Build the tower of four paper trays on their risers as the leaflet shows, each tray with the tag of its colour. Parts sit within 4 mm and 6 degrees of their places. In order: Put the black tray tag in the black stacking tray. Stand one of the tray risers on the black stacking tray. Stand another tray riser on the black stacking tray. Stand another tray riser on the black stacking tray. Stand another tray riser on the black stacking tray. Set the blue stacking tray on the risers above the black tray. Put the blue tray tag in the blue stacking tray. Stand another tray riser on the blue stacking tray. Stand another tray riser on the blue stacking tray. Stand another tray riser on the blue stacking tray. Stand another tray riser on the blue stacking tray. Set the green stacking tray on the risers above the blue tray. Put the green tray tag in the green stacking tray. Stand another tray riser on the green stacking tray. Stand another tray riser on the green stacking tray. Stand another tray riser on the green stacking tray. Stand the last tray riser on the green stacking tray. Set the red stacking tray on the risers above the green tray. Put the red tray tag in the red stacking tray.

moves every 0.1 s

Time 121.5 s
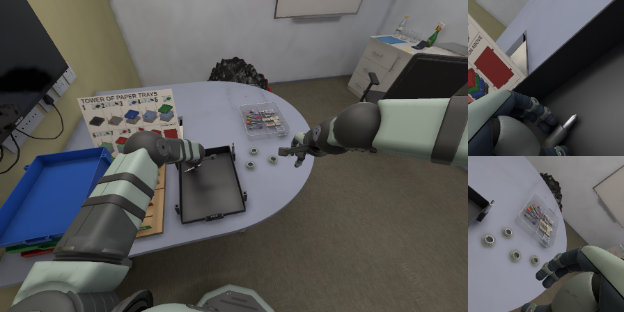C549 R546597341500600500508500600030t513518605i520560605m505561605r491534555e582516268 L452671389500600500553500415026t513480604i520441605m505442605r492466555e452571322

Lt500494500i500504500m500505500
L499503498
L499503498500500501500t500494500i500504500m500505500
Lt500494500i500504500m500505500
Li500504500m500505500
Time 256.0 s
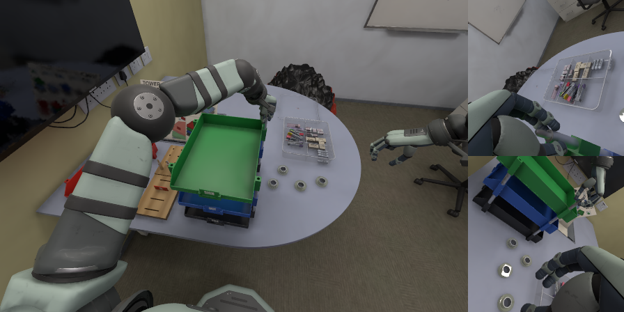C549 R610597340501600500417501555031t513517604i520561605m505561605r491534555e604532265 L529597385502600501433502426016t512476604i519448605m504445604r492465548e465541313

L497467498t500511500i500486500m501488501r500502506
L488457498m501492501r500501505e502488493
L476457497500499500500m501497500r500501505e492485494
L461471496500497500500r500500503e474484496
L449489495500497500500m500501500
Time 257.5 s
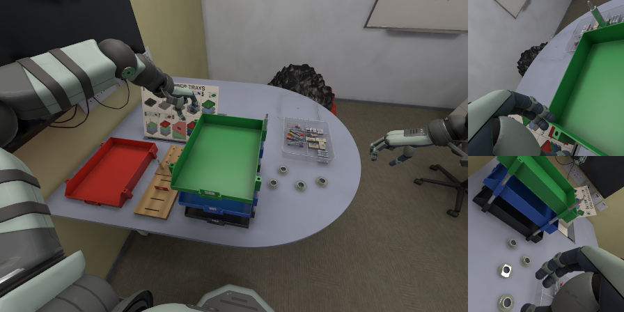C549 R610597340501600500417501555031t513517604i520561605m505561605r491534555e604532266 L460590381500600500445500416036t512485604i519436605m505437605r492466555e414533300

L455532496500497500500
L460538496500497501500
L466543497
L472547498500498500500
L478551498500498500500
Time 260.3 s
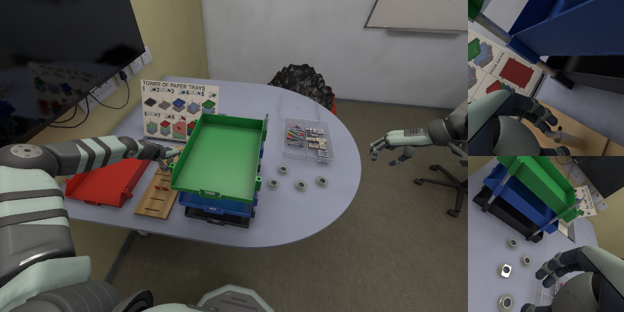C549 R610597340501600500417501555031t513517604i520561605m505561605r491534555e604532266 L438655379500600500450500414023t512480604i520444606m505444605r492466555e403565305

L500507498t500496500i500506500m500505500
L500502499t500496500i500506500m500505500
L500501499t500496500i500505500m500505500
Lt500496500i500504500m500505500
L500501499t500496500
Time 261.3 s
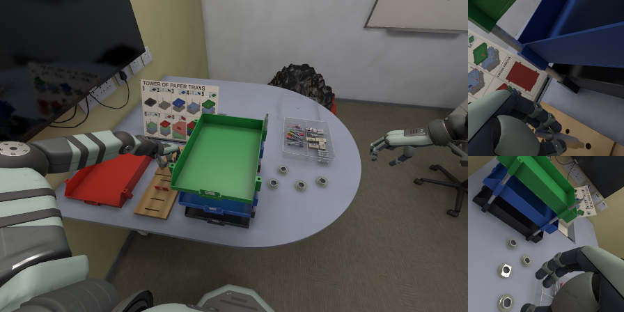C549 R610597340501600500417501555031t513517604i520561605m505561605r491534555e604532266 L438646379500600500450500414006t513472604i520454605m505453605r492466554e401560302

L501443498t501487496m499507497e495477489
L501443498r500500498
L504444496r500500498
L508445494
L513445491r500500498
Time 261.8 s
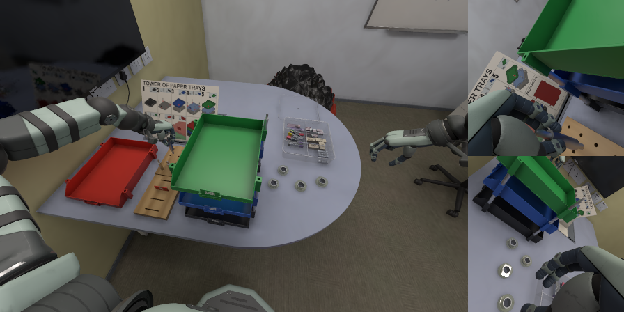C549 R610598340501600500417501555031t513517604i520561605m505561605r491534555e605533266 L439617378500600500450500413005t513472604i520454605m504453605r492466551e399548295

L518447488
L524452483r500499498
L530458480
L536465477e511482497
L540472474t501487496r500499499e512484499
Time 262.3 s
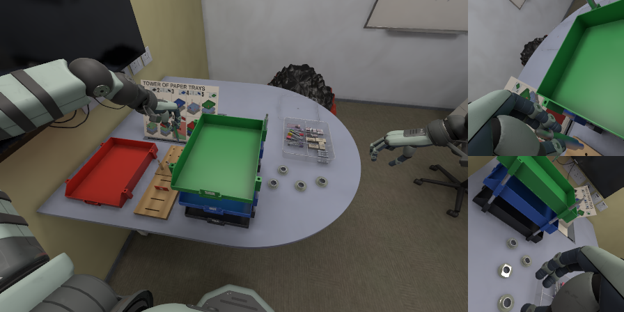C549 R610598340501600500417501555031t513517604i520561605m505561605r491534555e604532266 L453593370500600501450500413005t513472604i520454605m504453605r492465548e402536291

L544480471500499500500
L546487470
L547493470
L547498470499500500500
L547501470499499500500
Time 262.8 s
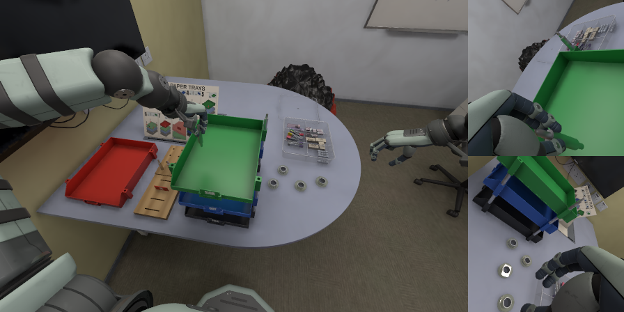C549 R610598340501600500417501555031t513517604i520561605m505561605r491534555e604532266 L475587356499600501451500413005t513472604i520454605m504453605r492464548e411527292

L547503469
L547504469e533488509
L547504469500499499500
L546504470
L545504471
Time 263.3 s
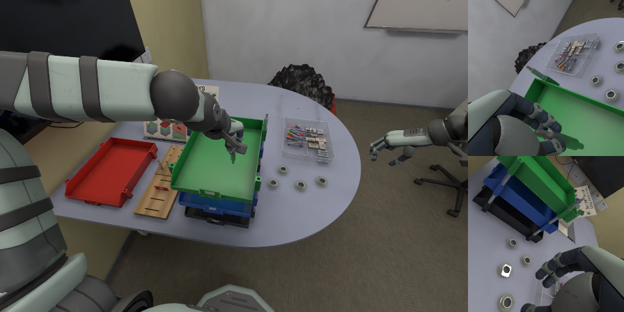C549 R610598340501600500417501555031t513517604i520561605m505561605r491534555e604532266 L503589339499600500453500412005t513472604i520454605m504453605r492464548e430518295

L539504474
L532503478t500487496r500499499
L522502484
L513501490
L505500495
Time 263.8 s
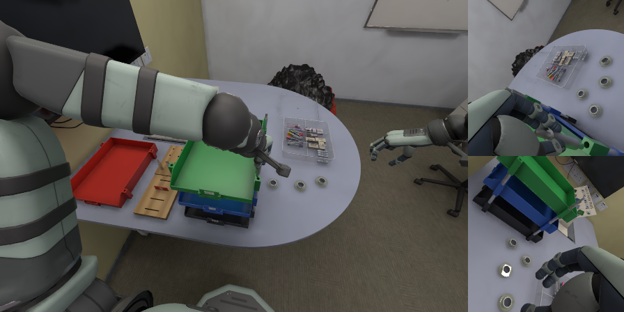C549 R610598341501600500417500555031t513517604i520561605m505561605r491534555e604532266 L518591330499600501453500412005t512472604i520454605m504453605r492463547e445515294

hold
hold
hold
L499499499500499500500
hold
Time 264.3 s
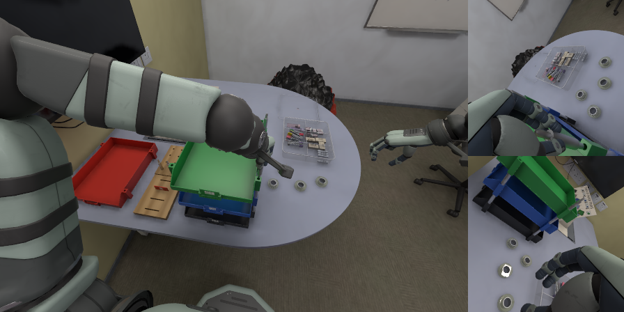C549 R610598340501600500417501555031t513517604i520561605m505561605r491534555e604532266 L519591329500600500453500412005t512472604i520454605m504453605r492463547e446515294

L499500499
L498501500502500500500
L498502500
L498502500
L499504499
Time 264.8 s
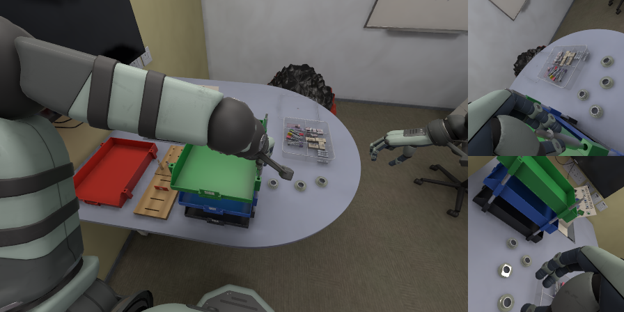C549 R610598340501600500417501555031t513517604i520561605m505561605r491534555e604532266 L519591330499600502453502412005t512472604i520454605m504453605r492463547e446515294

L499506499
L499509499
L498513499e502508510
L498513499
L499508499
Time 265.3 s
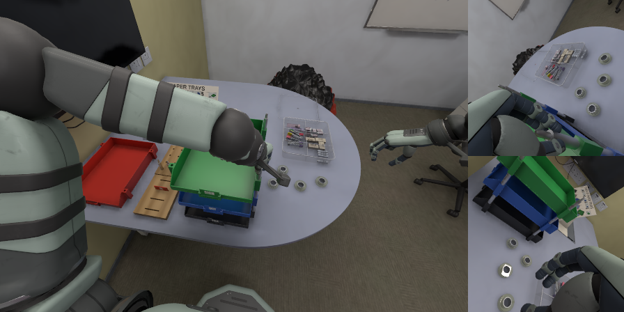C549 R610598340501600500417501555031t513517604i520561605m505561605r491534555e604532266 L518597330499600502453502412005t512472604i520454605m504453605r492463547e447517297

L499503499
hold
hold
hold
hold
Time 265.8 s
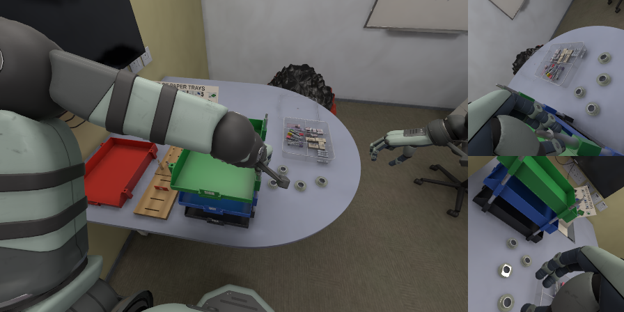C549 R610598340501600500417501555031t513517604i520561605m505561605r491534555e604532266 L519598330499600502453502412005t512472604i520454605m504453605r492463547e448517297

hold
hold
L498500499
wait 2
Lt499490497i499505499m500505498
L498499499t500497499i500502499m500502499
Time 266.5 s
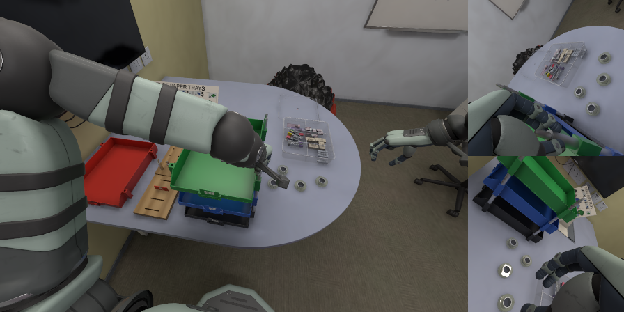C549 R610598340501600500417501555031t513517604i520561605m505561605r491534555e604532266 L518598330500600502453502412005t512472604i520454605m504453605r492463547e448517298

Lt500501500i500499500m500499500
L499498499
L499499499t500501500i500499500m500499500
Li500499500m500499500
Lt500503500i500497500m500497500
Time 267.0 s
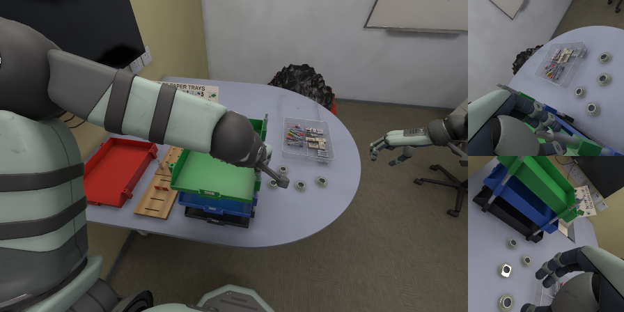C549 R610598340501600500417501555031t513517604i520561605m505561605r491534555e604532266 L518598330499600502453502412010t512474604i520452606m504450606r492463547e447517297

L499496499t501506500i500490500m500492500r500501502
L499482499t501509500i500488500m500489500r500502505
L497467499t501511500i500487500m501488500r500502505
L489458504500499499500t500507500r500502505
L478458510500498499500t500503500r500501504
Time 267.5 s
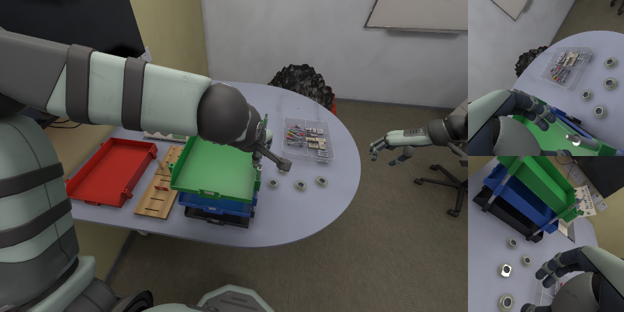C549 R610598340501600500417500555031t513517604i520561605m505561605r491534555e604532266 L517586331500600502454502411034t513485604i520438606m505437606r492466552e443514292

L464472518500496500500m500499500
L454490524500494500500r500500502
L450501527500493500500e465513503
L450504527500493500500
L449504527500494500500
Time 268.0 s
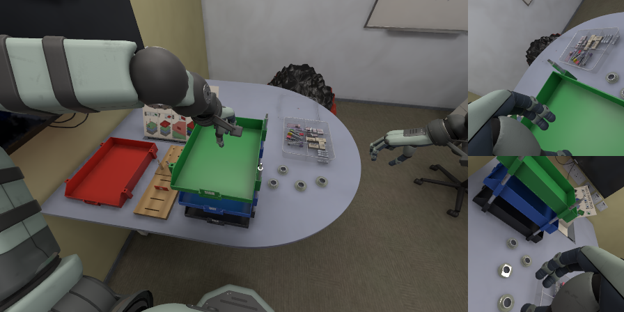C549 R610598340501600500417501555031t513517604i520561605m505561605r491534555e604533266 L492580344500600502464501407036t513485604i520436606m505436606r492466555e425517290

L450504526500494500500
L450504526500493500500
L450504526500493500500
L450505526500494500500
L450507527500494500500e480517501
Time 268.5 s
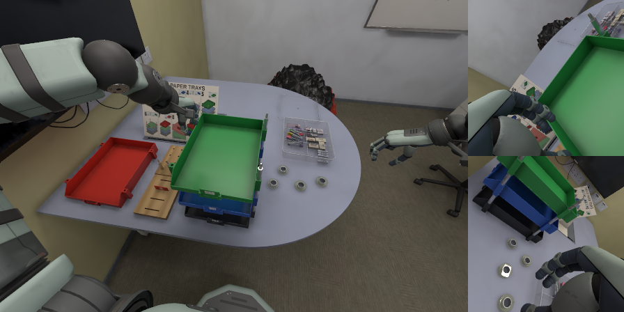C549 R610597340501600500417501555031t513517604i520561605m505561605r491534555e604532266 L466583359500600501475501403036t513485604i520436606m505436606r492466555e410524288

L451510526500494500500e483518503
L452514525500493500500e485518504
L454520524500494500500
L456525523500494501500
L459532521500494501500
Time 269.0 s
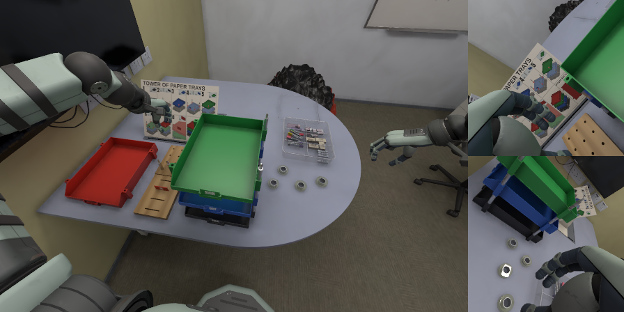C549 R610598340501600500417501555031t513517604i520561605m505561605r491534555e605532266 L442594372500600500486500401036t513485604i520436606m505436606r492466555e402534290

L464537519500495500500
L470543516500496500500
L475547513500497500500
L481550509500498500500
L485552507501498500500
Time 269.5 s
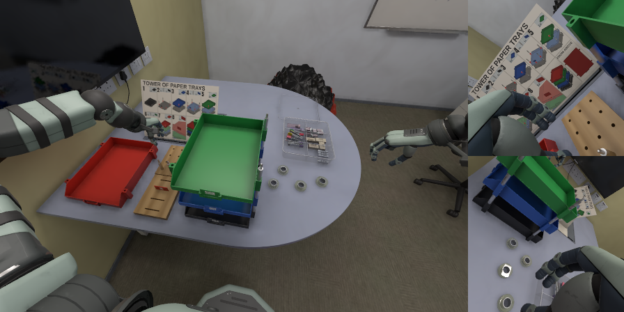C549 R610598340501600500417501555031t513517604i520561605m505561605r491534555e605532266 L428618379500600499492499400036t513485604i520436606m505436606r492466555e399545294

L491554504e499526512
L495553502500499500500e502526513
L498547500
L500539499
L500527499501500500500
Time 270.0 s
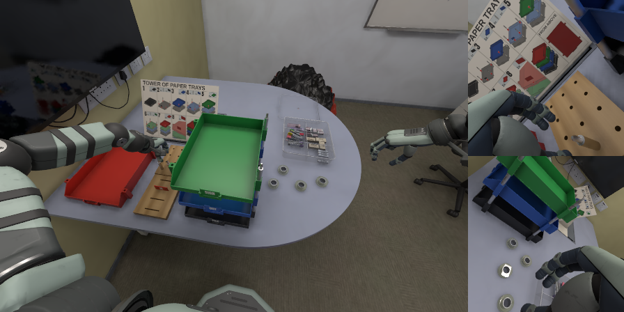C549 R610597340501600500417501555031t513517604i520561605m505561605r491534555e604532266 L426643380500600499493499400036t513485604i520436606m505436606r492466555e399557300

L500517499
L500507499
hold
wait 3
L501499499
hold
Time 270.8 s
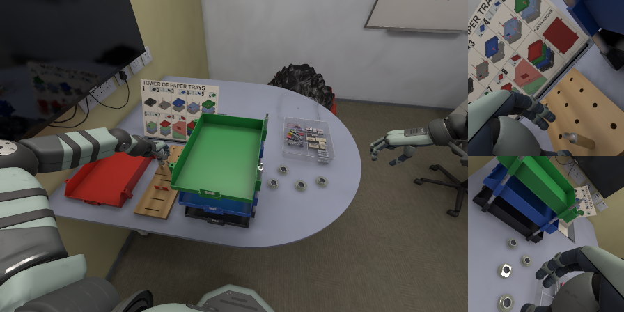C549 R610597340501600500417501555031t513517604i520561605m505561605r491534555e604532266 L426646380500600500493500400036t513485604i520436606m505436606r492466555e400559301

hold
hold
L501508500t500496500i500504500m500504500
L502517501t500495500i500506500m500506500
L502519500t500495500
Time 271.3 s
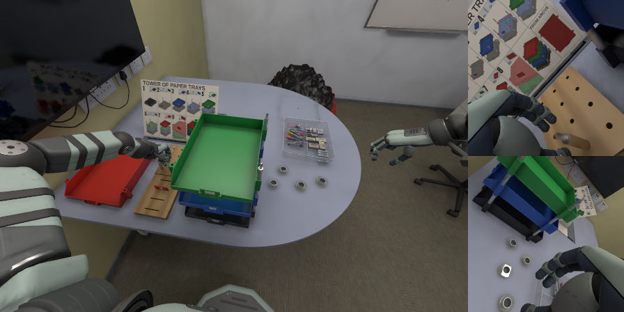C549 R610597340501600500417501555031t513517604i520561605m505561605r491534555e604532266 L427651381500600500493499400028t513482604i520441606m505440606r492466555e401560303

L501517500t500496500i500506500m500506500
L500514499t500496500i500506500m500506500
L500511499t500496500i500506500m500506500
L499506499t500496500i500506500m500506500
Lt500496500i500506500m500506500
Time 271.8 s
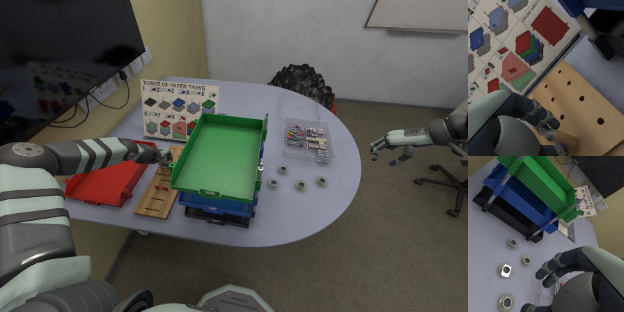C549 R610597340501600500417501555031t513517604i520561605m505561605r491534555e604532266 L427657381500600500493500400014t513476605i520449606m505449606r492466555e403564305

L500501499t500496500
Lt500495500
Lt500495500
L500498498t500497499i499503499m500503499
L500485498t500492497i499506498m500506497r500500498
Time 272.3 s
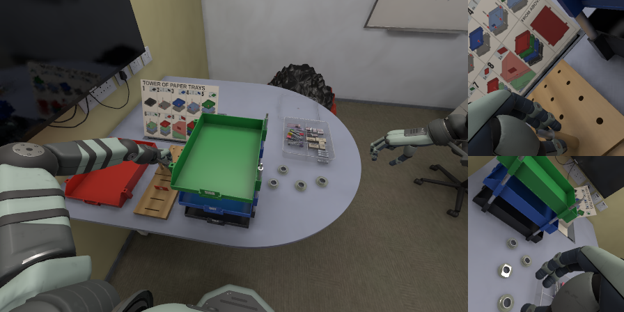C549 R610597340501600500417501555031t513517604i520561605m505561605r491534555e604532266 L427657381500600500493499400008t513473605i520452606m505452606r492466555e403564305

L500469499t501487495i498509497m500508496
L501455500t501486495r500500497
L503448500500501500500t501486495e494479489
L507445501500502500500m499508496r500500498
L510447503500502500500r500500498
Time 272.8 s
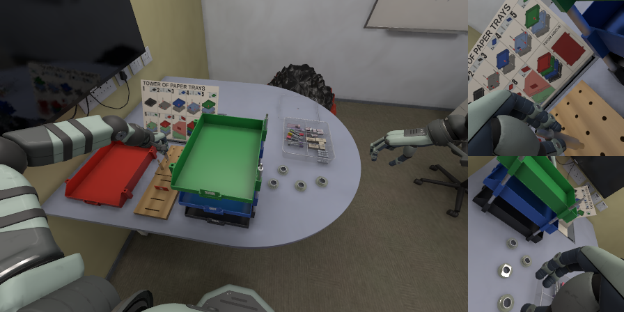C549 R610597340501600500417501555031t513517604i520561605m505561605r491534555e605532266 L429633382500600500491500400006t513472604i520454605m505453605r492466552e400554300

L516448506500503500500t501487496r500500498
L520449509500503500500
L524452511500504500500m500508497r500500498
L527455512500504500500
L530457513500505500500
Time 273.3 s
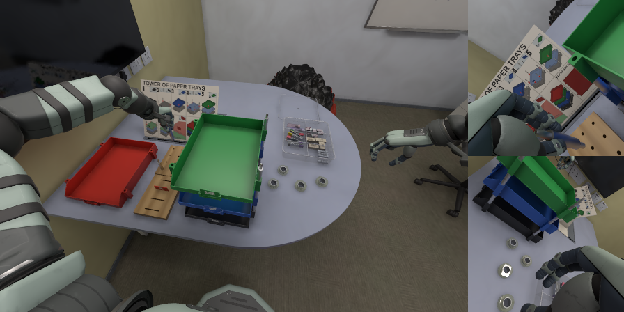C549 R610598340501600500417501555031t513517604i520561605m505561605r491534555e604532266 L440607388500600500485500401006t513472604i520454605m506453606r492466549e408542301

L533459514500506500500r500499499
L534462515500506500500
L534465516500506500500
L531472514500505500500
L527480512500504500500r500499499
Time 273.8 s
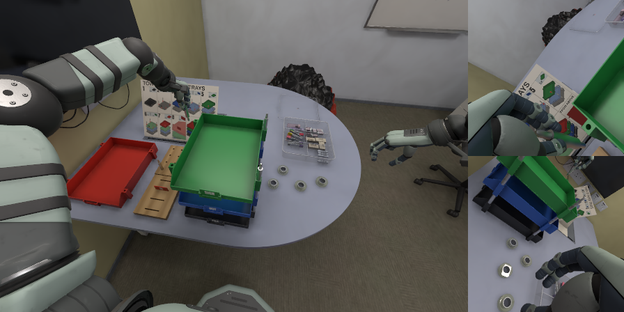C549 R610598340501600500417501555031t513517604i520561605m505561605r491534555e604532266 L458590396500600500475500403006t513472604i520454605m506453606r492465548e425534306

L518491508501503500500
L510501504501502500500
L503503501
hold
hold
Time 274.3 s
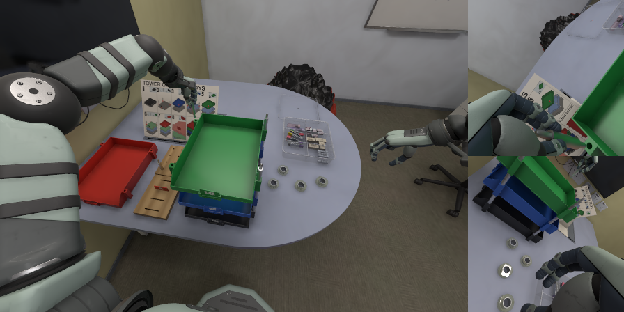C549 R610597340501600500417501555031t513517604i520561605m505561605r491534555e604532266 L462589399500600500473500404006t513472604i520454605m506453606r492464547e431534309

hold
hold
hold
L498500498
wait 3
L501503499501500502500
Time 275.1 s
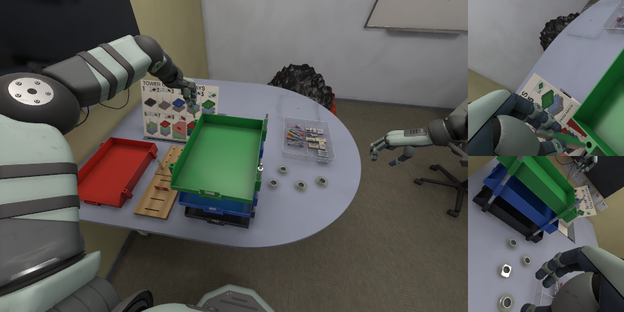C549 R610598340501600500417501555031t513517604i520561605m505561605r491534555e604532266 L462589398500600500473500404006t513472604i520454605m506453606r492464547e431535309

L503507499503500503500
L503507499502500503500
L500505499
L499505498
L499507498
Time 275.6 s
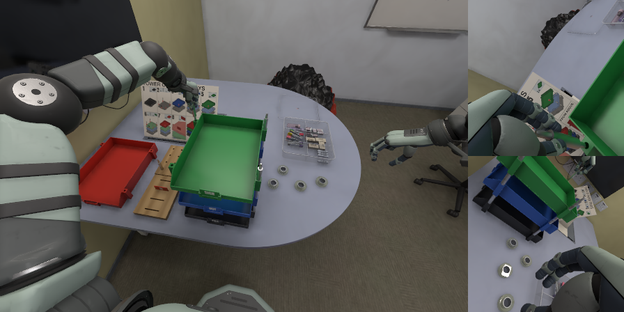C549 R610598340501600500417501555031t513517604i520561605m505561605r491534555e604532266 L462593399496600503473502404006t513472604i520454605m506453606r492464547e431535309

L499511498
L499514499
L499511499e497510504
L499506498i499506498m499508496r500499499
hold
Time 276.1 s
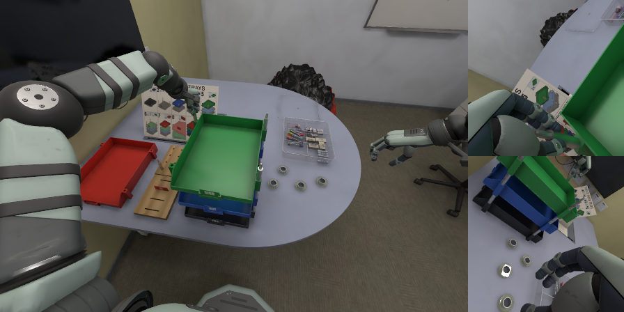C549 R610598340501600500417501555031t513517604i520561605m505561605r491534555e604532266 L463598399496600503472502404006t513472604i520454605m506453606r492464547e429538310

hold
hold
hold
L499500499t501493498i499503499m499504498
L499499499t500501500i499500500m500501500
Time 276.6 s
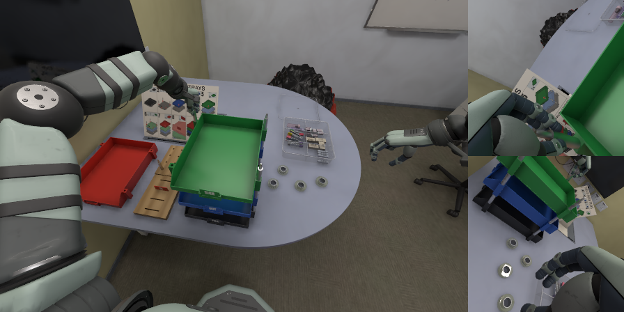C549 R610598340501600500417501555031t513517604i520561605m505561605r491534555e604532266 L463598399496600503472502404006t513472604i520454606m505453606r492463546e429538310

Li500499500m500499500
L499498499
L499499499t500500499i500499500m500499500
Lt500501500i500499500m500498500
Lt500505500i500494500m500494500
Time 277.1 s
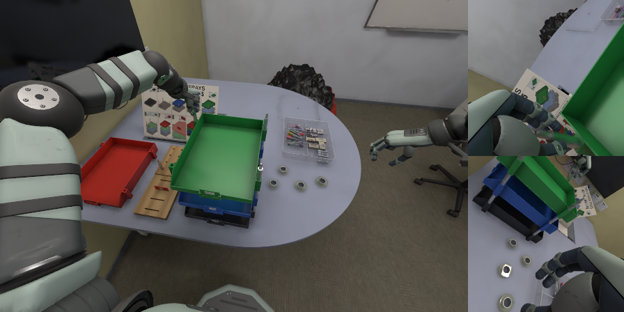C549 R610598340501600500417501555031t513517604i520561605m505561605r491534555e604532266 L462598399496600503472501404010t513475604i520452606m505451606r492463546e429538310

L499496498t500508500i500488499m500489499r500501504
L499483498t500510500i500487499m500488499r500503505
L499469498t500509500i500489500m500490500r500502506
L494465497t500505500m500494500r500501505
L487472494500499500500t500502500r500500504
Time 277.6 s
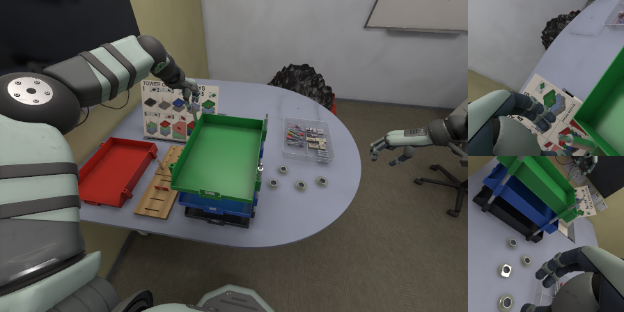C549 R610598340501600500417501555031t513517604i520561605m505561605r491534555e604532265 L462588398496600503473502404036t513486604i520437605m505437605r492466553e431534308

L478496492500497499500t500499500
L470521490500496499500t500499500
L465537489499496499500
L466542489499496499500
L467543489500496499500
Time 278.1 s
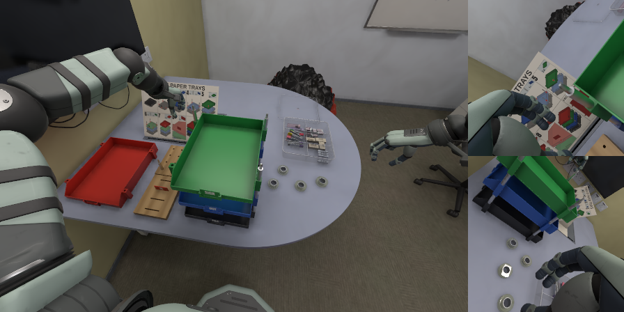C549 R610597340501600500417501555031t513517604i520561605m505561605r491534555e605532266 L447598394498600502479501402036t513485604i520436606m505436605r492466555e418537304

L467542488500496499500
L468542488499496499500
L468543488499496499500e478525497
L468543489500496499500
L468544489500496499500
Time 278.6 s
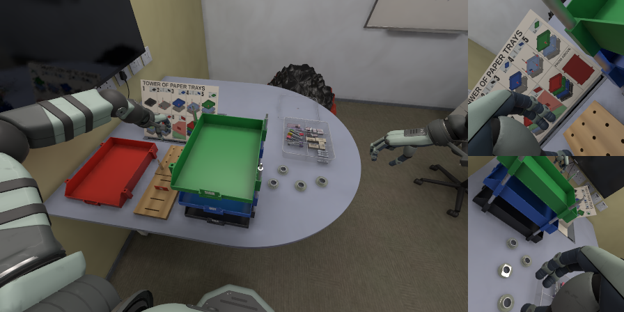C549 R610597340501600500417501555031t513517604i520561605m505561605r491534555e604532266 L432619388499600500485500401036t513485604i520436606m505436605r492466555e404548301

L469543489500496500500
L471542490499497500500
L477538491499497499500
L482532493
L488523495
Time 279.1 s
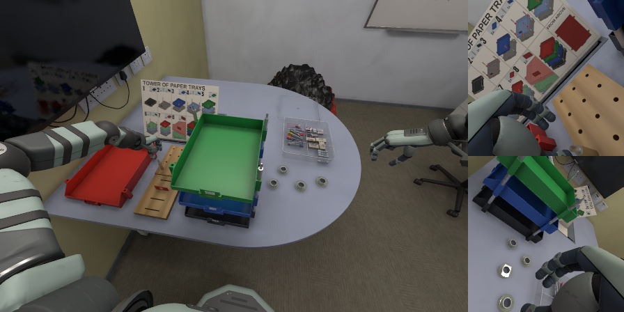C549 R610597340501600500417501555031t513517604i520561605m505561605r491534555e605532266 L417642383501600499492499400036t513485604i520436606m505436605r492466555e398558299

L494515497501499500500
L498507498
hold
hold
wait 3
L501498500
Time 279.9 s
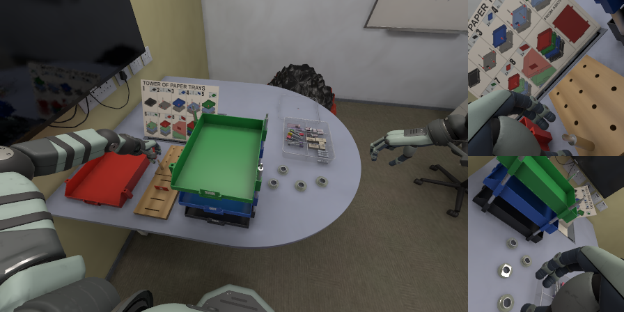C549 R610597340501600500417501555031t513517604i520561605m505561605r491534555e605532266 L415647383501600500492500400036t513485604i520436606m505436605r492466555e398561299

L502498500
hold
hold
hold
L499508499t500497500i500504500m500504500
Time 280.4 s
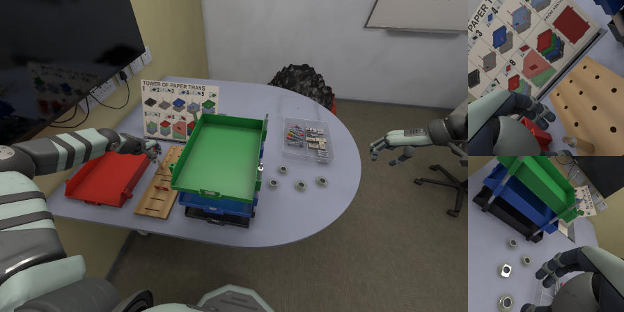C549 R610597340501600500417501555031t513517604i520561605m505561605r491534555e604532266 L416647383501600500492500400036t513485604i520436606m505436605r492466555e398560300

L499517499500500501500t500495500i500506500m500505500
L500519499i500506500m500505500
L500517499t500496500i500506500m500505500
L500514499t500496500i500506500m500505500
L500511498i500506500m500505500
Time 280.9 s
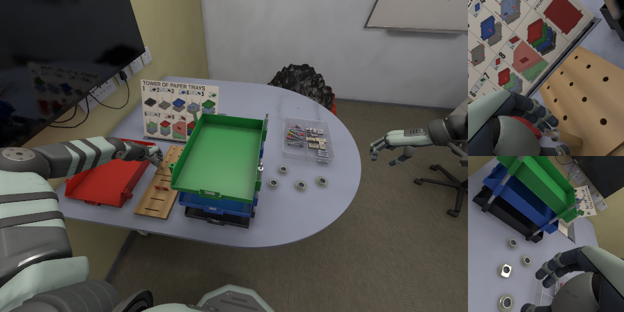C549 R610597340501600500417501555031t513517604i520561605m505561605r491534555e604532266 L415656383500600500492500400021t513479604i520446606m505444605r492466555e400565302

L500506499t500496500i500506500m500505500
L500502499t500496500i500506500m500505500
L500500499t500496500m500505500
L500500499t500496500m500505500
L500501499t500496500
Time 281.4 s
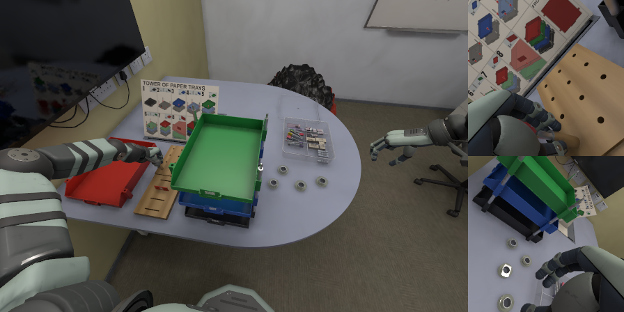C549 R610597340501600500417501555031t513517604i520561605m505561605r491534555e604532266 L415658383500600500492500400009t513474605i520452606m505451606r492466555e401566303

L500498499
L500485498t500495499i499504499m500502499
L501470497t500490496i498507497m499505497r500500498e493488492
L504457494500501500500t501486495i498509497m499507496
L508451490r500500498
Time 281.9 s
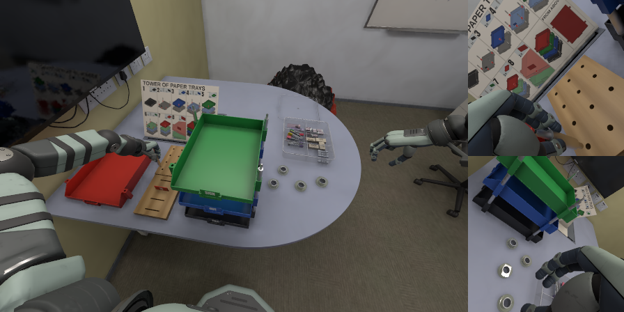C549 R610598340501600500417501555031t513517604i520561605m505561605r491534555e605532266 L417645382500600500491500400006t513472604i520454605m505453605r492466553e398561299

L514451483500501500500m500507497r500500498
L519455478500501500500t501489497m500506498r500500498
L522459474499502500500t501487496m500507497r500500498
L523461472499502500500r500500498
L524462471500502500500r500500498
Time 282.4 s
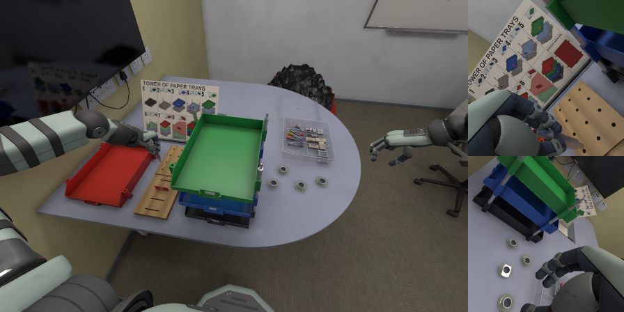C549 R610598340501600500417501555031t513517604i520561605m505561605r491534555e605532266 L426624371500600500489500401005t513472604i520455605m505453605r492466551e392551289

L525461471500502500500r500500498
L524461471499503500500
L524462472r500499498e501487492
L525462472500502500500e502486492
L524462471500502500500
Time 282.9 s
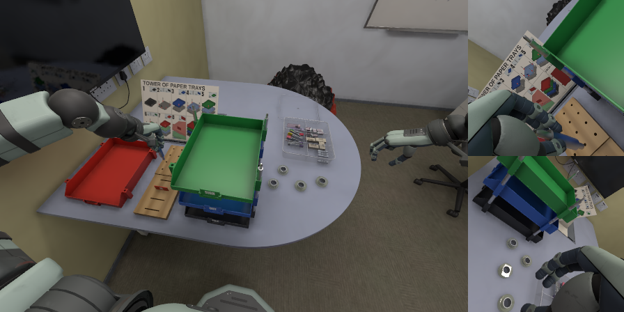C549 R610597340501600500417501555031t513517604i520561605m505561605r491534555e605532266 L440602355500600500485500401005t513472604i520455605m505453605r492465548e391544282

L524462471499502500500
L524464472499502500500r500499499
L522472475500502500500
L518482479500502500500
L511495486
